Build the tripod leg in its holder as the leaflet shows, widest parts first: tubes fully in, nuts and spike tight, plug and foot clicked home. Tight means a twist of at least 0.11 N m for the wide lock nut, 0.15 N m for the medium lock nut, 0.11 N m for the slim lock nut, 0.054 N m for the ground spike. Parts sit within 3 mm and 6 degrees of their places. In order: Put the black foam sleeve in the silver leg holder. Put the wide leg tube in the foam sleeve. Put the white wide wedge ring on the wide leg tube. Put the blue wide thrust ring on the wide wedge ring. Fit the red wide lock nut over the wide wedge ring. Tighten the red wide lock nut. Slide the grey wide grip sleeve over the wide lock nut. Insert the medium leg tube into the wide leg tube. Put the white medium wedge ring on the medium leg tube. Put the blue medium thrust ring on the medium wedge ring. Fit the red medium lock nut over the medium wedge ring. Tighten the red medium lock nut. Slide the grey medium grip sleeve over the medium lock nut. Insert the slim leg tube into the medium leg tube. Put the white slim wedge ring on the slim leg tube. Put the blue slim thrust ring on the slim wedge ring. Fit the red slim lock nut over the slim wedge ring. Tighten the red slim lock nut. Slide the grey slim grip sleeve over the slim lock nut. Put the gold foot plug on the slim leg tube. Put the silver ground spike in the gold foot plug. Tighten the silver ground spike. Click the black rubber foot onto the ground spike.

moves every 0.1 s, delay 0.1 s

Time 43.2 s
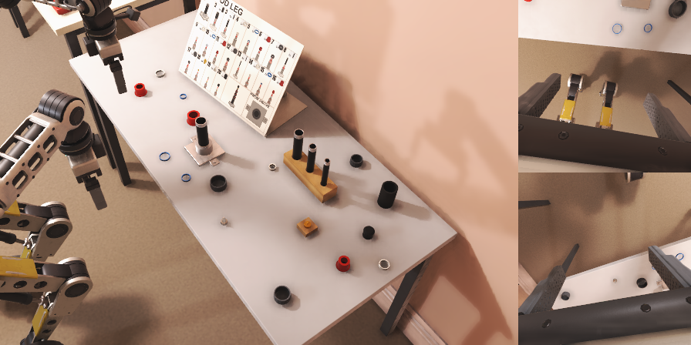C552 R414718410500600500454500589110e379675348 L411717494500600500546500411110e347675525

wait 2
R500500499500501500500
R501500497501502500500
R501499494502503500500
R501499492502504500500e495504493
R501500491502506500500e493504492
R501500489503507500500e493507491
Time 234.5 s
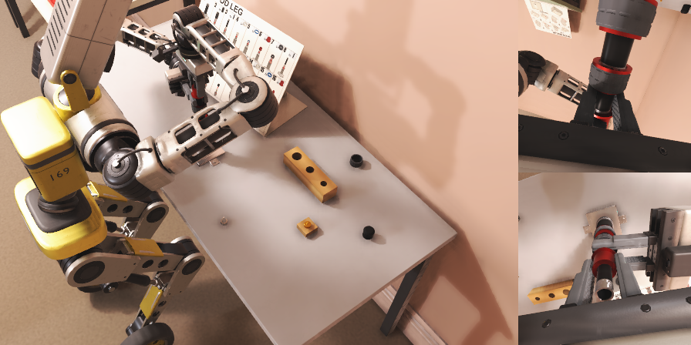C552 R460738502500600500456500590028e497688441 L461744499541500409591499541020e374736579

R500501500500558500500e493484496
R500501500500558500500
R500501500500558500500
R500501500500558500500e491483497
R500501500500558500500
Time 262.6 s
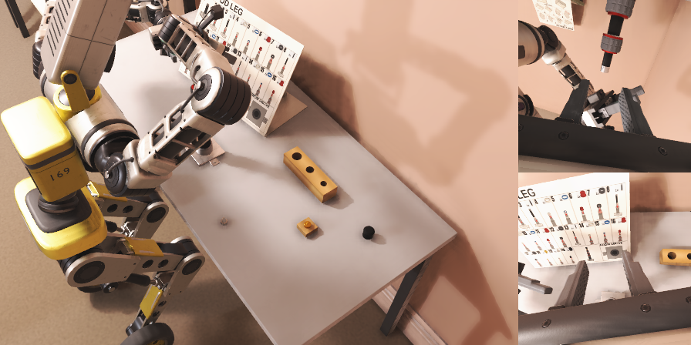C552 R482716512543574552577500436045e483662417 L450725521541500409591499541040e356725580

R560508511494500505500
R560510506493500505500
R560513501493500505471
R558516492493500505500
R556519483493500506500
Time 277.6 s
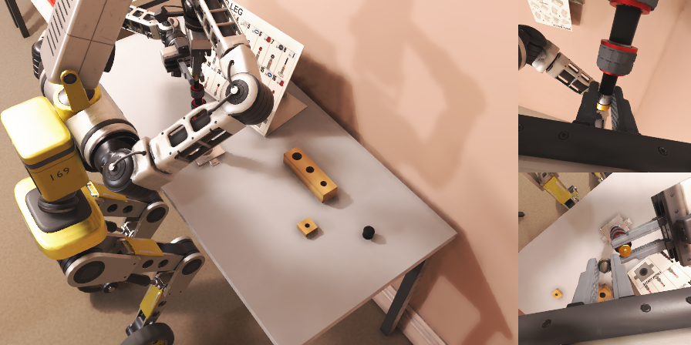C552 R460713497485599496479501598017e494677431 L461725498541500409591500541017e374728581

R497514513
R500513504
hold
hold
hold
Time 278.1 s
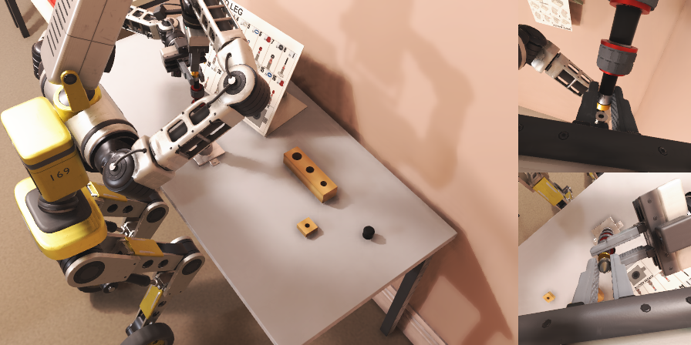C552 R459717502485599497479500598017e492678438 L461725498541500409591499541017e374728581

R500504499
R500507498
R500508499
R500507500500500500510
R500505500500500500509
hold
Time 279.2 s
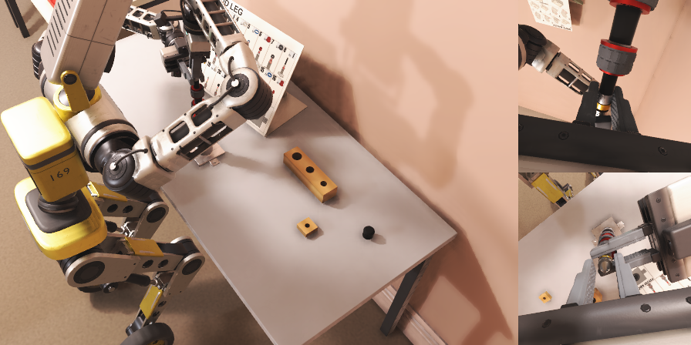C552 R459721502486599496471500596026e494680438 L461725498541500409591499541017e374728581

R501499499503454496500
R501499500503451496500e498501507
R501500501504451497500e498498503
R501500501504450498500
R500500500504452499500
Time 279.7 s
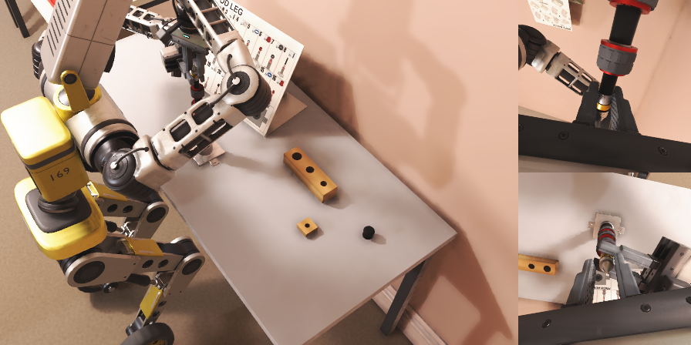C552 R460720501496600494415500553026e493681441 L461725498541500409591500541017e374728581

R500500501504459499500e504508501
R500499501503469500474
R500499500502483500500
hold
hold
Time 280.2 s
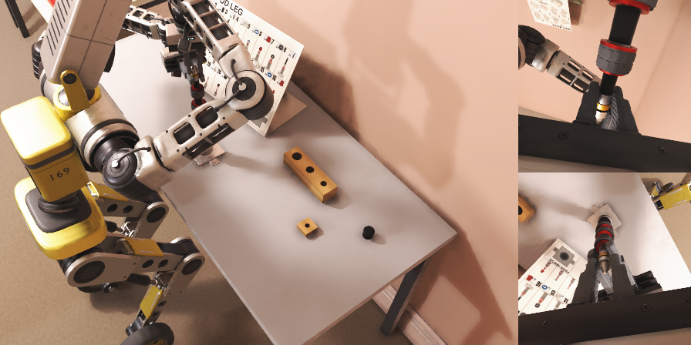C552 R459720502500600500402500481017e495685442 L461725498541500409591500541017e374727581

R501500500500500500500
hold
hold
R500501500
R501502500500503500500
R501502500500517500500
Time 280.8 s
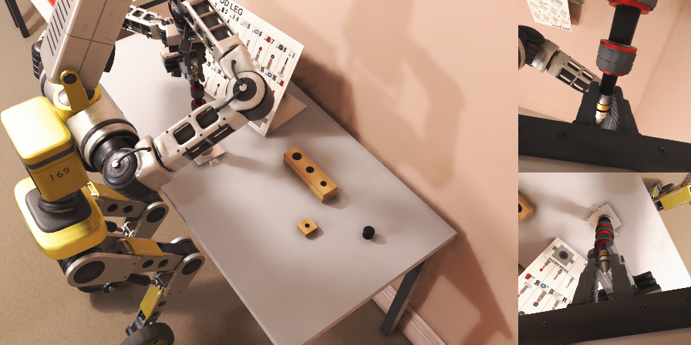C552 R459720502500600500402500480017e495685442 L461725498541500409591500541017e374727581

R501502500500533500500
R501502500499547499500e495487494
R501502500499555500500
R501502500500559500500
R501502500500559499500e492483492
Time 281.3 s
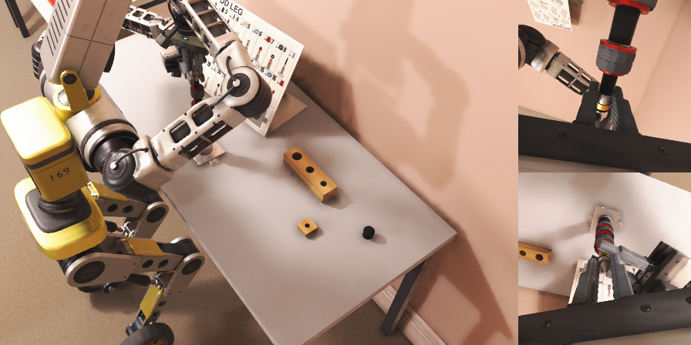C552 R459720502499600500415499552017e494680440 L461725498541500409591500541017e374728581

R501502500499559499500
R501502500500559500500e490482493
R502502500500560500500
R501502500499560500500
R501502500499559500500e486483494
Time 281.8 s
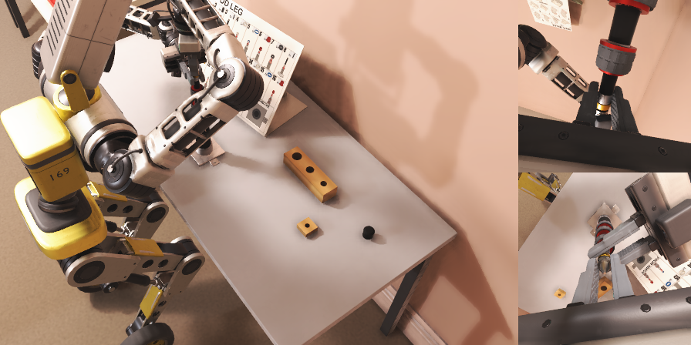C552 R459720502499600501507499600017e489672436 L461725498541500409591500541017e374727581

R501502500499559499500
R501502499499559499500
R502502500500559500500e484482495
R501502499500560500500
R501502499499560500500
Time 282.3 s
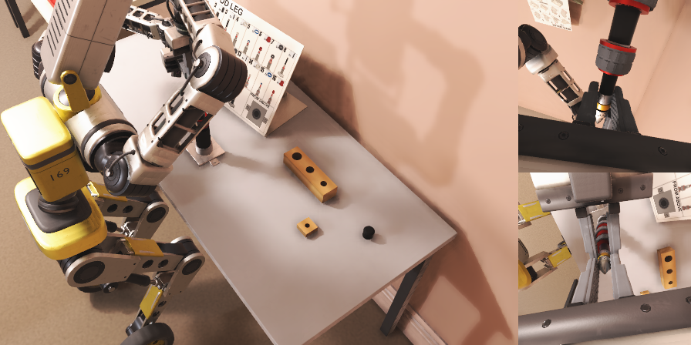C552 R459720502500600501592500540017e481663433 L461725498541500409591500541017e374728581

R501502500499559500500e479484498
R501502500499559500500
R501502499499559500500
R501502499500560500500e484490499
R501502500500560500500e492495500
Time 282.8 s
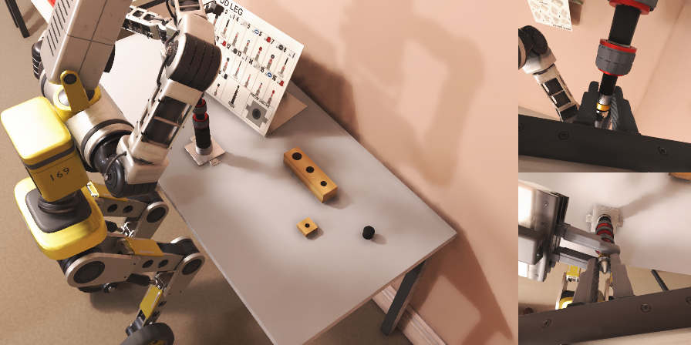C552 R459720502500600500578500437017e471654431 L461725498541500409591500541017e374728581

R501502500499559500500e498499501
R501502500499559500500e499500501
R501502500499557500500e502501501
R501502500500546500500e500500501
R501502500500533500510e499500500
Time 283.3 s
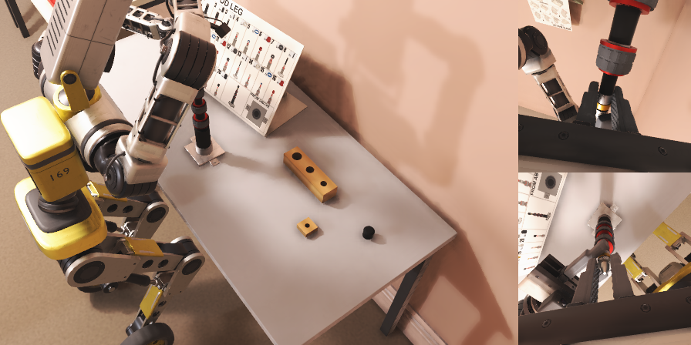C552 R459720502500600500484500401017e469653431 L461725498541500409591500541017e374728581

R500502500500518500509
hold
R500500500
R500500500500498500500
R500500500500484500500
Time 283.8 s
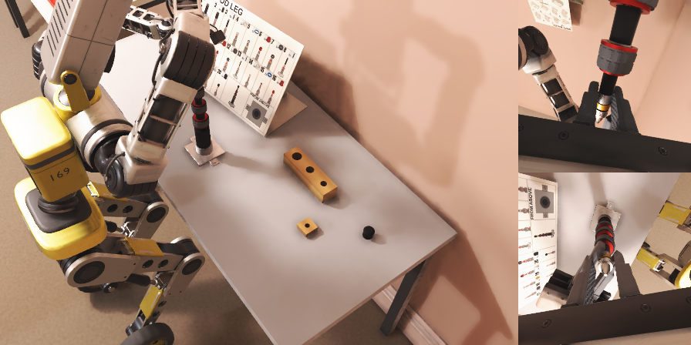C552 R460721502500600500463500407026e468653431 L461725498541500409591499541017e374728581

R500500500500467500500
R500500500500454500500
R500500500500446500500
R500500500500443500500
R500500500500442500500
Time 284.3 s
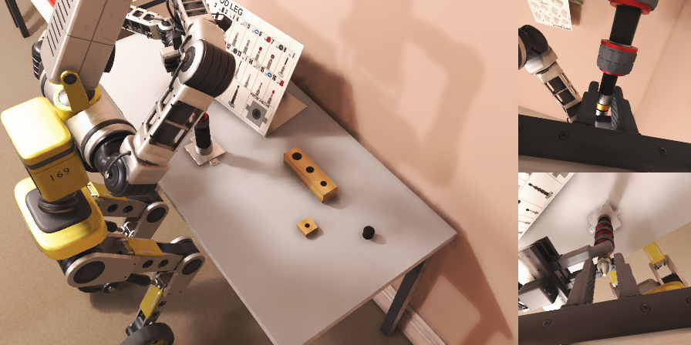C552 R459721502500600500537500407026e476658432 L461725498541500409591500541017e374728581

R500500500500442500500e516515504
R500500500500442500500
R500500500500442500500
R501500500500442500500
R500500500500442500500e512515505
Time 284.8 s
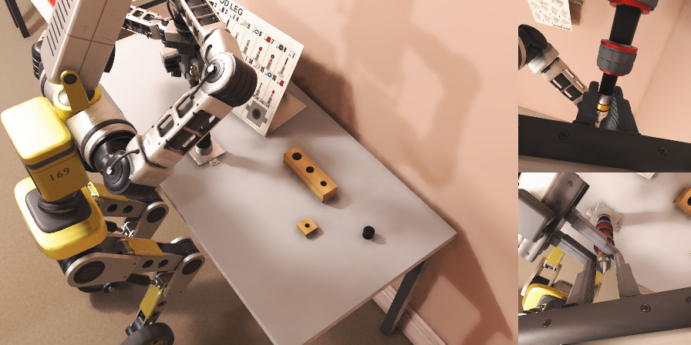C552 R459721502500600500598500479026e486667435 L461725498541500409591500541017e374728581

R500500500500442500500
R500500500500442500500
R500500500500442500500
R500500500500442500500e507514506
R500501500500442500500
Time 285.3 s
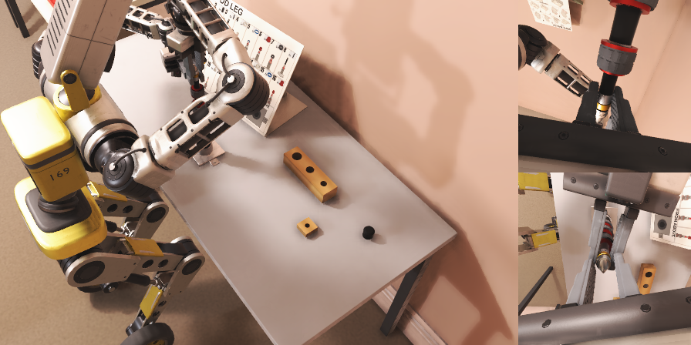C552 R460720502500600500555500584026e492677438 L461725498541500409591500541017e374727581

R499500500500442500500
R500500500500442500500e504511506
R500500500500442500500e501503502
R500500500500442500500e499499500
R500500500500442500500e500500500
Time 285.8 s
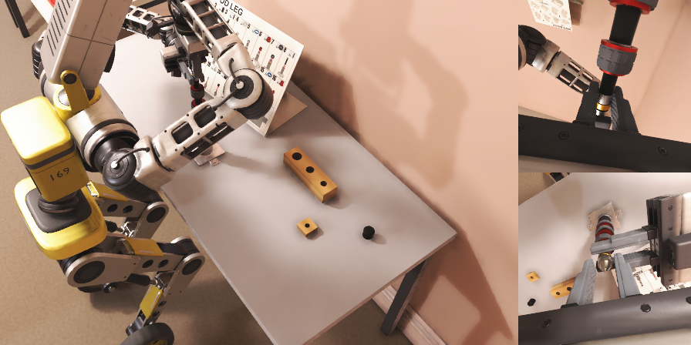C552 R460721502500600500451500587026e494683441 L461725498541500409591500541017e374728581

R500500500500442500500e499498500
R500500500500442500500e500501501
R500500500500444500500
R500500500500455500500
R500500500500469500474
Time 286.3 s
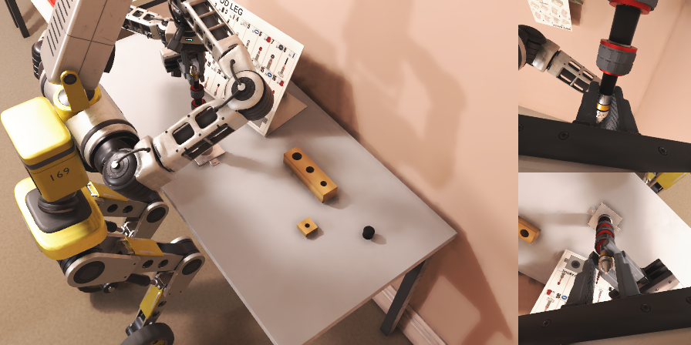C552 R460721502499600500400499501026e495684441 L461725498541500409591500541017e374728581

R500500500500484499500
hold
hold
R501500500500500500500
hold
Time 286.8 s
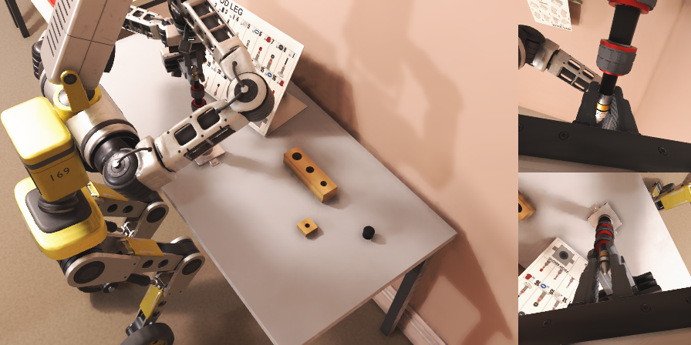C552 R459720502500600500402500480016e496687443 L461725498541500409591499541017e374728581

hold
R501500500500504500500
R501500500500517500500
R501500500500533499500e496488495
R501500500499547499500
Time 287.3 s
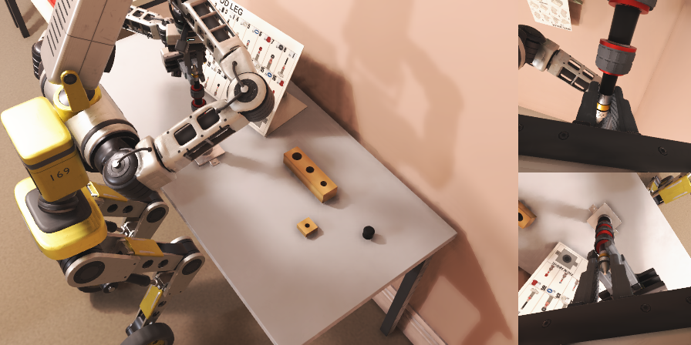C552 R459721502499600500400499496016e496686442 L461725498541500409591500541017e374728581

R501500500500556500500
R501500500500559500500e494483492
R501500500500559499500
R501500500500559499500
R501500500500560500500e490483492
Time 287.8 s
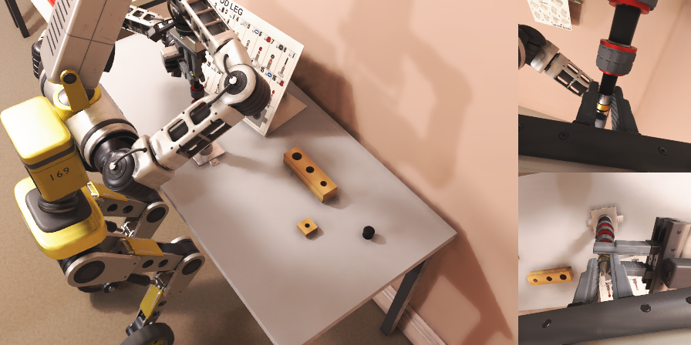C552 R459721502500600500436500577016e493678439 L461725498541500409591500541017e374728581

R502500500500560500500
R501500500499560500500
R501500500499560500500e487481494
R501500500500559499500
R501500499500559499500
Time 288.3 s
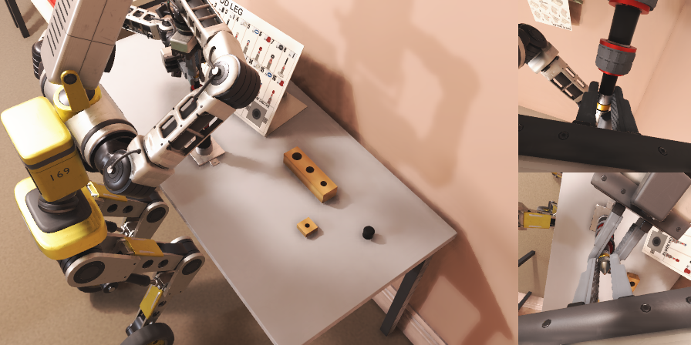C552 R459721502499600500549500587016e487669435 L461725498541500409591500541017e374728581

R502500499500560500500e484483494
R502500499499560500500
R501500500499559500500
R501500500499559500500e479482497
R501500499500560499500
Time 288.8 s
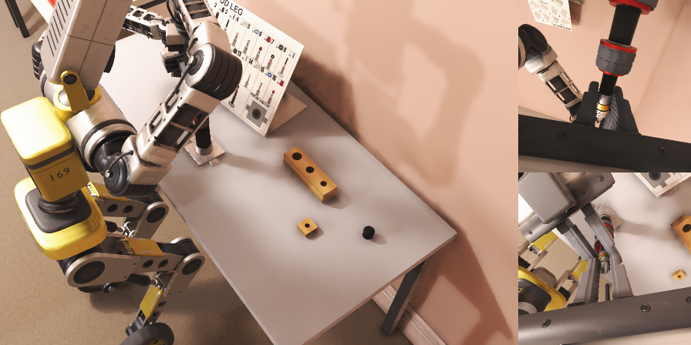C552 R459721502499600500600501498016e479661432 L461725498541500409591500541017e374728581

R501500499500560499500
R501500500499559500500
R501500500499559500500e488493500
R500500500500559500500e496497500
R501500499500558500500e498499500
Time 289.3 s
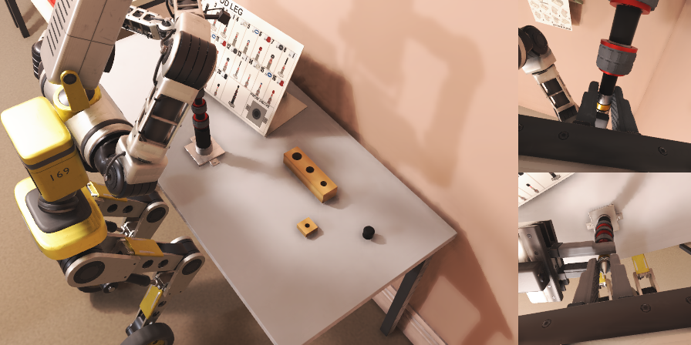C552 R459721502500600500543500410016e469653431 L461725498541500409591500541017e374728581

R501500500500556500500e500500500
R500500500500545500500e503502501
R500500500500531500510
R500500500500517500500e499500501
R500500500
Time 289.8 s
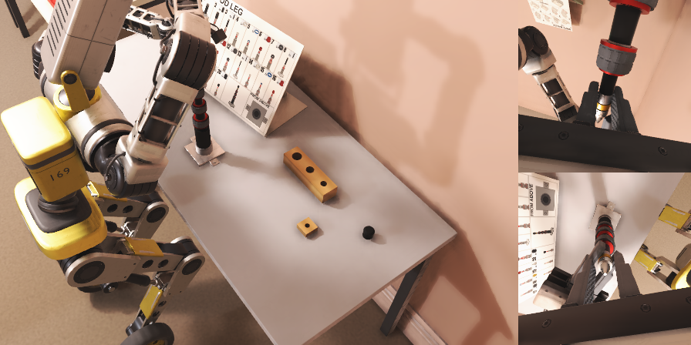C552 R460721502500600500464500407026e468653431 L461725498541500409591500541017e374728581

hold
R500500500500497500500
R500500500500483500500
R500500500500467500500
R500500500500454500500
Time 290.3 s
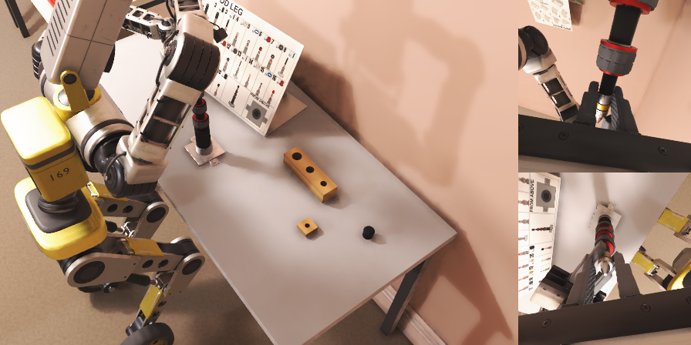C552 R460721502500600500479500402026e470654431 L461725498541500409591499541017e374728581

R500500500500446500500
R500500500500442500500
R500500500500442500500e517515504
R500500500500442500500
R500500500500442500500
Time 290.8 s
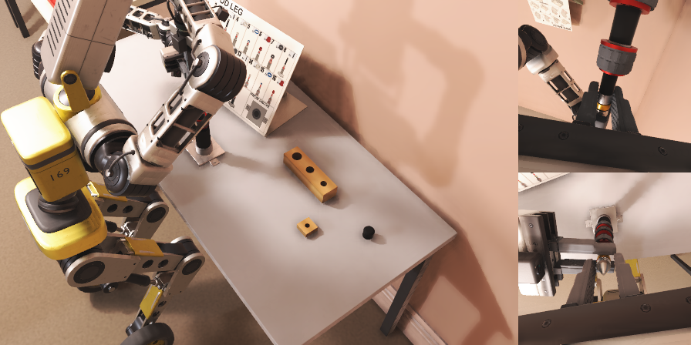C552 R460721502500600500572500431026e481662433 L461725498541500409591500541017e374728581

R500501500500442500500
R500501500500442500500e512515505
R500500500500442500500
R500500500500442500500
R500500500500442500500
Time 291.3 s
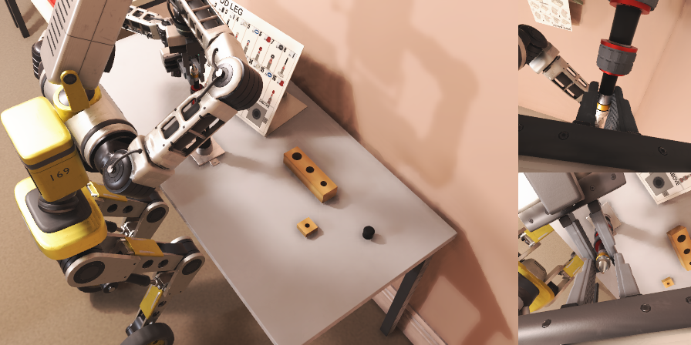C552 R460721502500600500594500533026e488671436 L461725498541500409591500541017e374728581

R500500500500442500500e508514506
R500500500500442500500
R499500500500442500500
R499501500500442500500
R500501500500442500500e504511505
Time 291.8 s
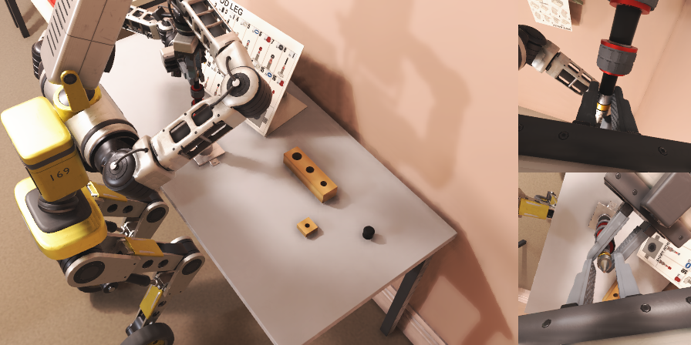C552 R460721502500600500515500599026e493680439 L461725498541500409591500541017e374728581

R501500500500442500500e501503502
R500499500500442500500e499498500
R500500500500442500500e500499500
R500500500500442500500e499498500
R500500500500442500500e500501501
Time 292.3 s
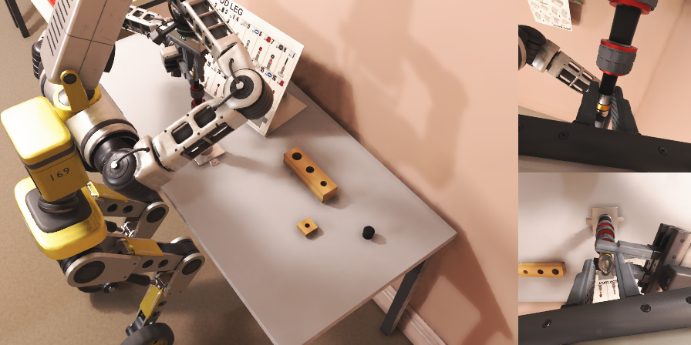C552 R460721502500600500419500559026e495683441 L461725498541500409591500541017e374728581

R500500500500444500500
R500501500500455500500
R500500500500469500474
R500500500500484500500
hold
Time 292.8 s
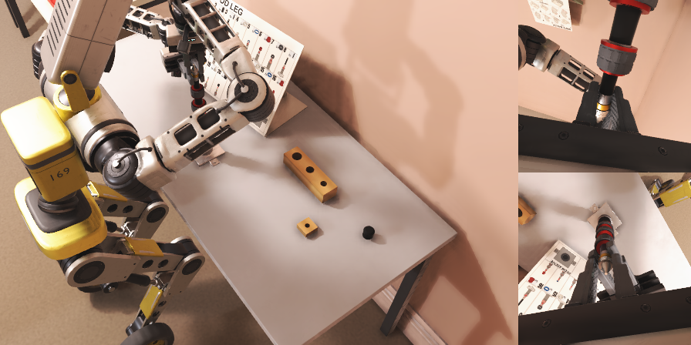C552 R459721502499600500402499482017e496686442 L461725498541500409591500541017e374728581

R501500500500499499500
hold
hold
R501500500500504500500
R501500500500518500500
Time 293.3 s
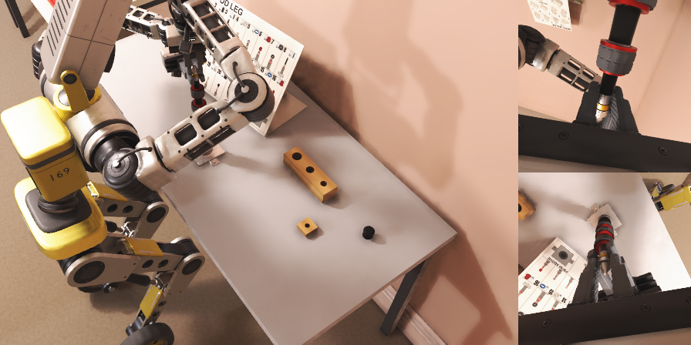C552 R459721502500600500402500480017e496687443 L461725498541500409591500541017e374728581

R501500500500533499500e496488495
R501500500500547499500
R501500500500555500500
R501500500500559500500e493484493
R501500500499559500500
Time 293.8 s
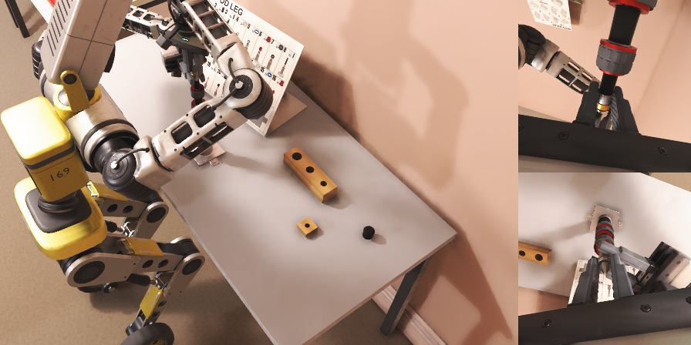C552 R459721502499600500415499552017e494682440 L461725498541500409591500541017e374728581

R501500500499559500500e491482493
R501500500500560499500
R501500500500560499500
R501500500500559500500e489483493
R502500500499559500500
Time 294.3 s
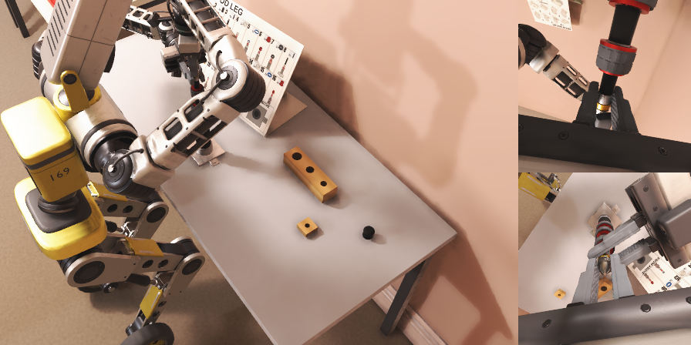C552 R459721502499600500507500600017e490673437 L461725498541500409591500541017e374728581

R501500499499560499500
R501500499499560499500e485481494
R501500499500559500500
R501501499500559500500
R501500500499559500500e480482496
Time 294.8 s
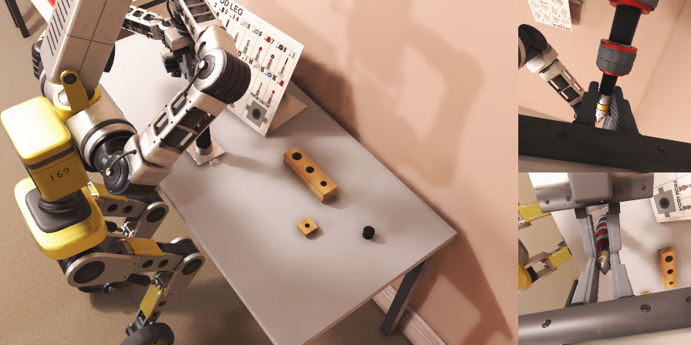C552 R459721502500600501592500540017e483664433 L461725498541500409591500541017e374728581

R501500500499560500500
R501500500499560500500
R501500499500559500500e477483498
R501500499500558499500
R500500500499558499500e486491500
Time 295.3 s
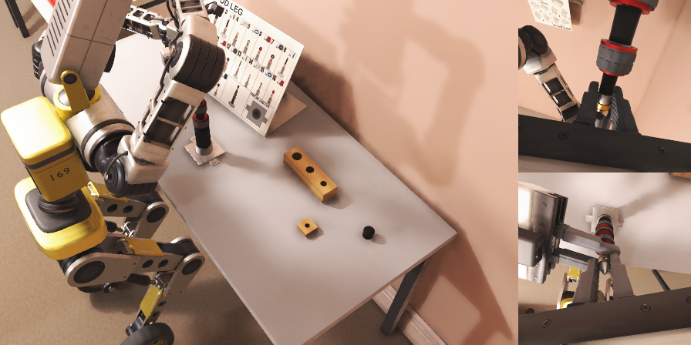C552 R459721502500600500577500436017e472655431 L461725498541500409591500541017e374727581

R501501500500558500500e498499500
R501501500500558500500e501501500
R500500499500556500500e500500500
R500500500500545500500e498499500
R501500500500532500510e501501501
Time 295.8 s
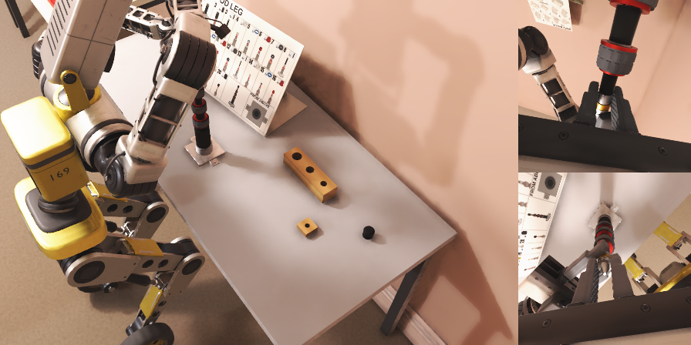C552 R459721502500600500483500401017e469653431 L461725498541500409591500541017e374728581

R501500500500517500509
hold
hold
R499500500500497500500
R499500500500483500500
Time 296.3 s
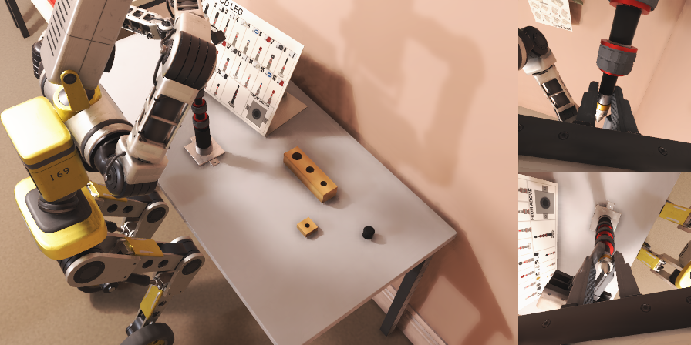C552 R460721502500600500463500407026e469653431 L461725498541500409591499541017e374728581

R500500500500467500500
R501500500500454500500
R500501500500446500500
R500500500500443500500
R500500500500442500500
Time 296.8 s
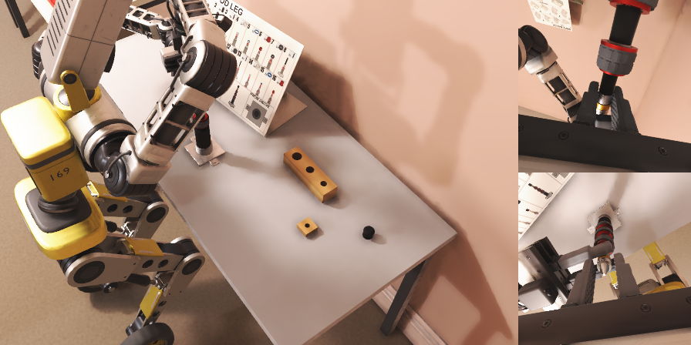C552 R460721502500600500537500407026e477658432 L461725498541500409591500541017e374728581

R500500500500442500500e515516505
R500501500500442500500
R500500500500442500500
R500500500500442500500
R500500500500442500500e511515506
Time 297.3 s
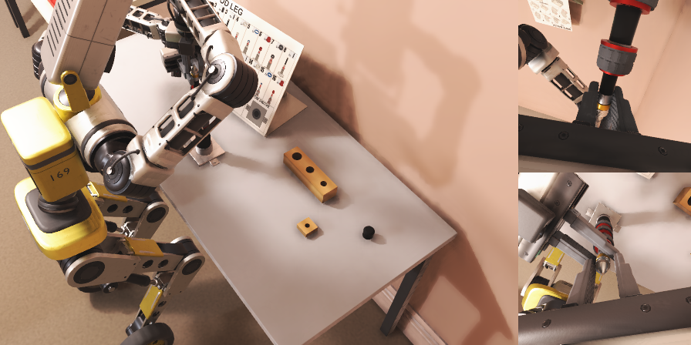C552 R460721502500600500599500490026e486668435 L461725498541500409591500541017e374728581

R500500500500442500500
R500500500500442500500
R500501500500442500500
R500501500500442500500e507514506
R499500500500442500500
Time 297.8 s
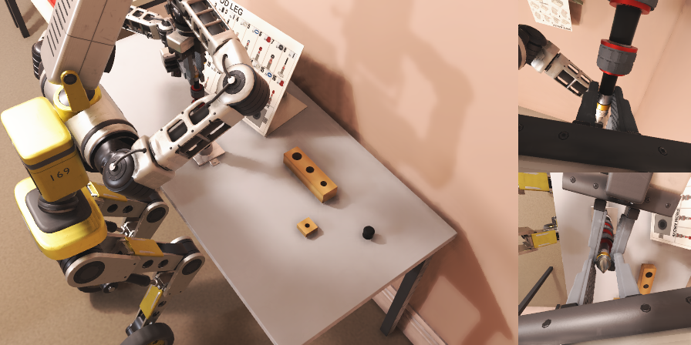C552 R460721502500600500555500583026e492677438 L461725498541500409591500541017e374728581

R499500500500442500500
R500500500500442500500e505511506
R500500500500442500500e501503502
R500500500500442500500e499498500
R500500500500442500500e500501501
